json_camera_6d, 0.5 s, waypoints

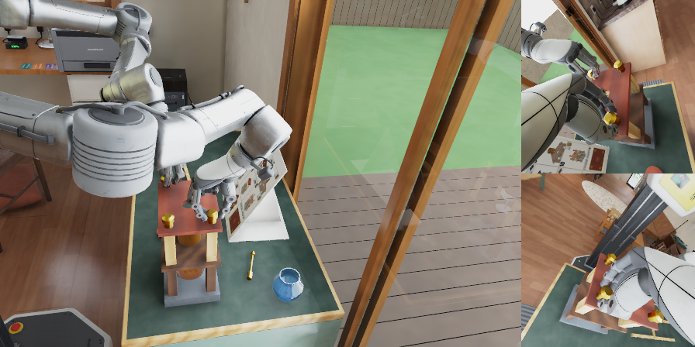R -109 89 875, -9 82 56, -100 -5 -9, 20, tips 15 31 134, 25 67 135, 7 67 135, -11 44 67. L -232 9 969, -8 81 58, -67 -47 57, 18, tips 16 -33 134, 27 -67 136, 6 -66 134, -11 -44 63. Base. Camera 866, 9 -82 -57
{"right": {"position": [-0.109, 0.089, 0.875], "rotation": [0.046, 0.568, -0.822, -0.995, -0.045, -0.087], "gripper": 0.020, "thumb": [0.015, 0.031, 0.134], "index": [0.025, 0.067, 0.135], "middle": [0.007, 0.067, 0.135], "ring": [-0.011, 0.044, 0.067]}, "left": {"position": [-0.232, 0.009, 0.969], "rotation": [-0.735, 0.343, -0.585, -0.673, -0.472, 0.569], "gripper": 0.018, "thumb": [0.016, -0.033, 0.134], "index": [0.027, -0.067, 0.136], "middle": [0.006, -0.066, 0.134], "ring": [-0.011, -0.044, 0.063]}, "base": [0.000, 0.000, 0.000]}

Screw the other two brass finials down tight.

{"right": {"position": [-0.109, 0.090, 0.873], "rotation": [-0.703, 0.356, -0.615, -0.706, -0.454, 0.544], "gripper": 0.004, "thumb": [0.017, 0.054, 0.126], "index": [0.024, 0.056, 0.131], "middle": [0.006, 0.055, 0.130], "ring": [-0.011, 0.045, 0.061]}, "left": {"position": [-0.230, 0.011, 0.970], "rotation": [-0.994, -0.107, 0.011, 0.071, -0.571, 0.818], "gripper": 0.003, "thumb": [0.018, -0.058, 0.125], "index": [0.024, -0.051, 0.130], "middle": [0.006, -0.057, 0.130], "ring": [-0.011, -0.047, 0.061]}, "base": [0.000, 0.000, 0.001]}
